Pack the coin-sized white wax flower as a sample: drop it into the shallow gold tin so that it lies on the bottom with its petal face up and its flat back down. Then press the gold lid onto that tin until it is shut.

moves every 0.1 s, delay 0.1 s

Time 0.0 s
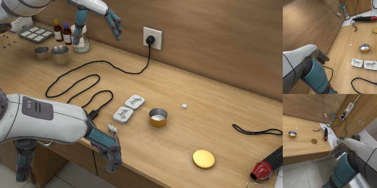C540 R471596320500600500597500523119t521486652i530630654m506630655e425600216 L463617462499600500403499476119t522514652i530370654m506370654e354620508

hold
Ri499500500m500498500
Ri497500500m500476498
Ri494500500m501446482
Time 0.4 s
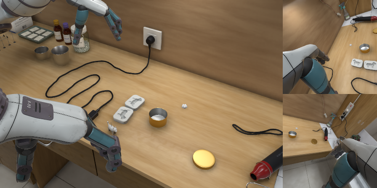C540 R471596320500600500597500523119t521486652i529630654m506623654e425600216 L463617462499600500403499476119t522514652i530370654m506370654e354620508

Ri493500499m502434454
Rm502453449
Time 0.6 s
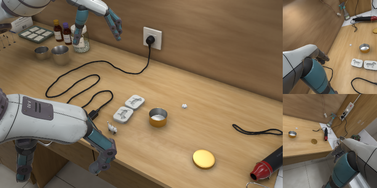C540 R471596320500600500597500523094t521486652i524628654m507574634e425600216 L463617462499600500403499476119t522514652i530370654m506370654e354620508

Rm502480464
hold
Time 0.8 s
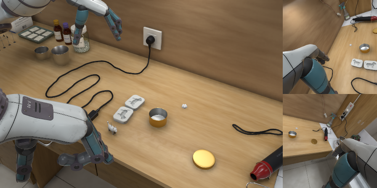C540 R471596320500600500597500523085t521486652i522626654m508557606e425600216 L463617462499600500403499476119t522514652i530370654m506370654e354620508

Rm500498492
Ri499499500m500500494
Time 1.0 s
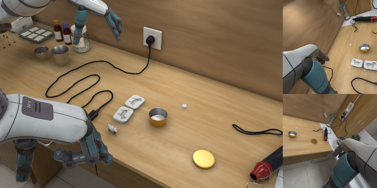C540 R471596320500600500597500523083t521486652i522625654m508555598e425600216 L463617462499600500403499476119t522514652i530370654m506370654e354620508

R503502506t500503501i499496500m500500496e504498503
R507506514t500507501i500493500e508494505
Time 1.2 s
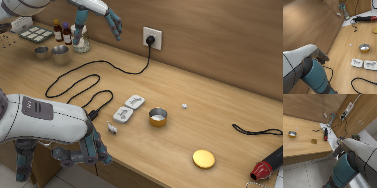C540 R472596321500600500597500523080t521487652i521621655m508555593e426600216 L463616462499600500403499476119t522514652i530370654m506370654e354620508

R513511526t500510501i500493499e517499517
R518516536t500511501i500493499
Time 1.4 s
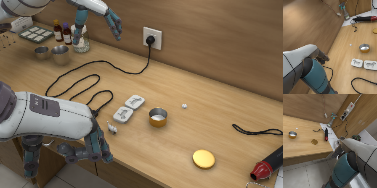C540 R474598325500600500597500523071t522493653i522616655m508555593e429599219 L463616462499600500403499476119t522514652i530370654m506370654e354620508

R522520543t500510500i500493499
R523521546t500510500i500492500
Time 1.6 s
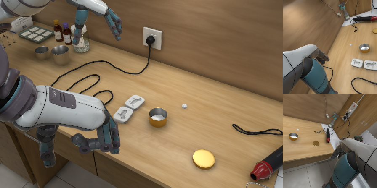C540 R477601332500600500597500523065t522498653i521613655m508554593e432601223 L463616462499600500403499476119t522514652i530370654m506370654e354620508

R523520547t500511500i500490496
R523520547t500509498i501490490
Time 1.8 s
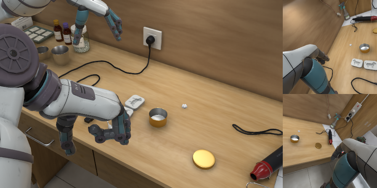C540 R482606341499600500597501523055t522505653i521607654m508554593e438604232 L463617462499600500403499476119t522514652i530370654m506370654e354620508

R523521547t500510492i502490485
R523521547t501510486i501496491
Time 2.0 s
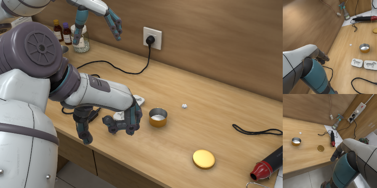C540 R487610351499600499597501523044t522511652i522598647m508554593e443607241 L463617462499600500403499476119t522514652i530370654m506370654e354620508

R524521547t502510482i501497492
R524521547t501505489i501497494e514513542
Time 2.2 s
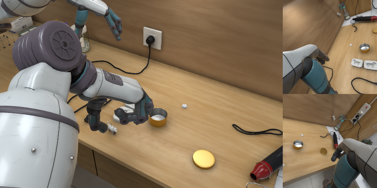C540 R492614361499600499597501523035t523519643i523595641m508554593e447609250 L463617462499600500403499476119t522514652i530370654m506370654e354620508

R524521547t500503497i500498499e512512542
R523521548t501505499i501495500m500500497e511509542
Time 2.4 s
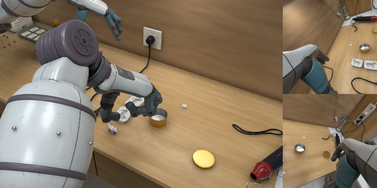C540 R497619371499600499597501523030t524523635i524593636m508554593e450611259 L463617462499600500403499476119t522514652i530370654m506370654e354620508

R524520547t500500501i500499499m500500499e509507541
R523521547t501503500i501496497m500500498e507508540
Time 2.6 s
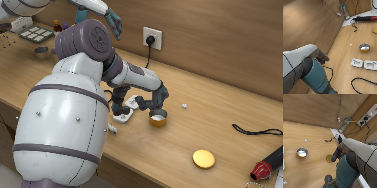C540 R502623381499600499597501523027t524525635i524591637m508555592e453613268 L463617462499600500403499476119t522514652i530370654m506370654e354620508

R524521547t500505500i501495497m500500496e506506541
R524522547t501499497i500502499m500500501e505505542
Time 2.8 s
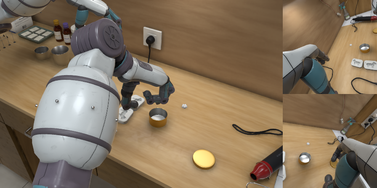C540 R507627390499600499597501523026t524525636i525589635m508555591e455614277 L463617462499600500403499476119t522514652i530370654m506370654e354620508

R524521547t500497497m500500503e504503542
R524521547501500499500t500496498i499505501e502502543
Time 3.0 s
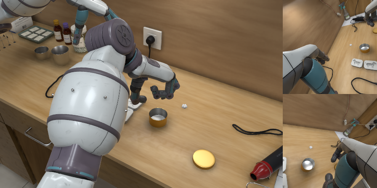C540 R512632400499600499597501523025t524527634i525589634m508554591e456615287 L463617462499600500403499476119t522514652i530370654m506370654e354620508

R524520547e501501544
R523521547e501496543
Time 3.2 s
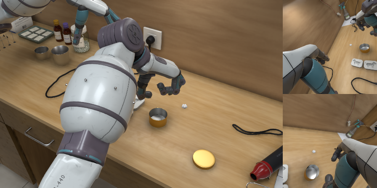C540 R517636410499600499597501523029t524524633i524592635m508555593e457615296 L463616462499600500403499476119t522514652i530370654m506370654e354620508

R523523547e504483539
R524525545e507470536
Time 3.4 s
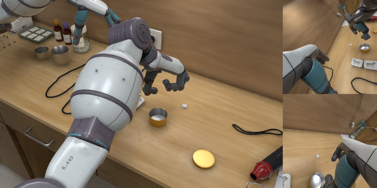C540 R522641420499600499597501524029t524524633i524592635m508555593e457614306 L463617462499600500403499476119t522514652i530370654m506370654e354620508

R524529538e505471532
R522535529e499488529
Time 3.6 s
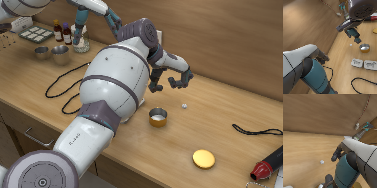C540 R528648431499600498597501523029t524524633i524593635m508555593e459605318 L463617462499600500403499476119t522514652i530370654m506370654e354620508

R519537519
R514535509
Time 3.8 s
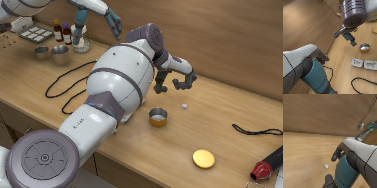C540 R532653435499600498597501524029t524524633i524593635m508555593e459604321 L463617462499600500403499476119t522514652i530370654m506370654e354620508

R510527502
R506519499
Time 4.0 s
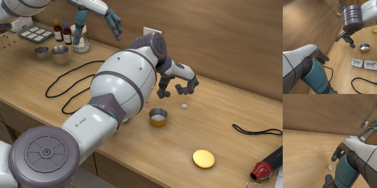C540 R534660436499600499597501523029t524524633i524593635m508555593e457606326 L463617462499600500403499476119t522514652i530370654m506370654e354620508

R503512499
hold
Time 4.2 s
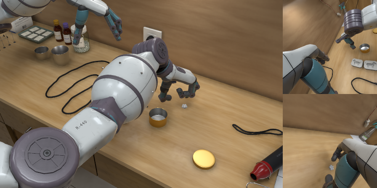C540 R535664436500600499597500524029t524524633i524593635m508555593e457607326 L463617462499600500403499476119t522514652i530370654m506370654e354620508

hold
R500500500
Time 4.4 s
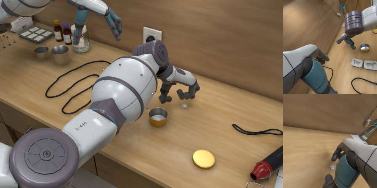C540 R536664436500600500597500523029t524524633i524593635m508555593e457608326 L463617462499600500403499476119t522514652i530370654m506370654e354620508

hold
R501501500t500504500i500496500
R503502500t500505500i501495500
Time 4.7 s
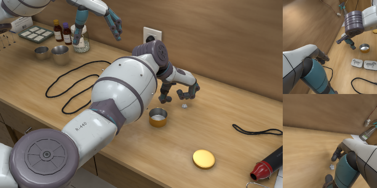C540 R536665436500600500597500523029t524524633i524592635m508555593e457608326 L463617462499600500403499476119t522514652i530370654m506370654e354620508

R504503499i501495500
R504503499t500504500i501495500
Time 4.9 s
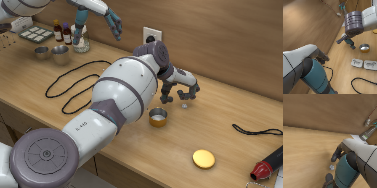C540 R536665436500600500597500523023t524528633i525588635m508555593e457608326 L463617462499600500403499476119t522514652i530370654m506370654e354620508

R504503499
R504503499
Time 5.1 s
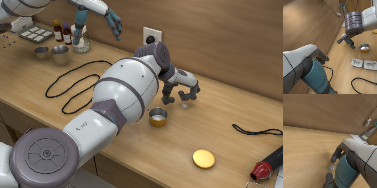C540 R537666436500600500597500524019t524530633i526585635m508555593e456608327 L463617462499600500403499476119t522514652i530370654m506370654e354620508

R505503499
R505503499i500497499m500500499
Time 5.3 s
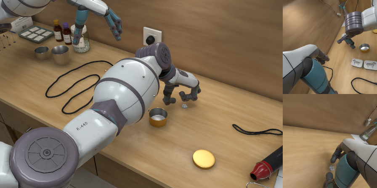C540 R538666435500600500597500523018t524530633i526584635m508555593e456608327 L463617462499600500403499476119t522514652i530370654m506370654e354620508

R504503499t500499500i499500500m500499500
R504504499t500501500m500499500
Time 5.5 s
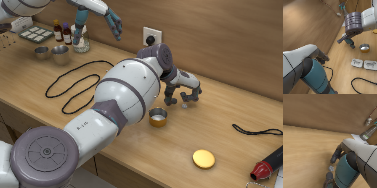C540 R539667435500600500597500523017t524531633i526583635m508555593e456608328 L463617462499600500403499476119t522514652i530370654m506370654e354620508

R504504499t500502499i500497499m500500499
R503504498t500501500i500501500m500501500
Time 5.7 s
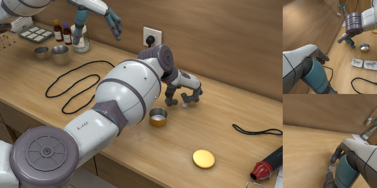C540 R540668435500600500597500523016t524532633i526583635m508554593e456608328 L463617462499600500403499476119t522514652i530370654m506370654e354620508

R503504498t500501500i500501500
R503505498m500500501
